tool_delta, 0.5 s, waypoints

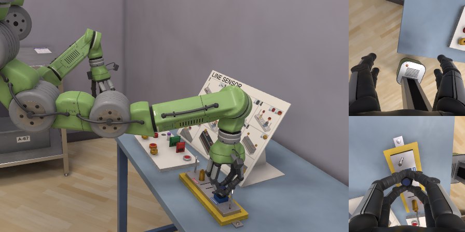R 167 534 801, 0 100 -1, -97 0 -23, 0, tips 19 -6 145, 18 5 146, -18 5 145, -18 -6 146. L -261 491 1345, 21 98 -3, 57 -15 -81, 126, tips 18 74 147, 18 -74 147, -18 -74 147, -18 74 147. Base. Camera 598, 2 38 93, 100 -6 0

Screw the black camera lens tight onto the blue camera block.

R500500499500499593500t499521488i500468478m500469479r500532478 L500500500500500500500 B500500500
